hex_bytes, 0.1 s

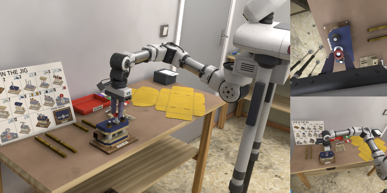R -70 581 1249, 0 100 0, -77 0 64, 28. Base. Camera 1547, 3 37 93, 100 -9 0

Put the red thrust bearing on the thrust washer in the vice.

80080081B800800800FFF800800800
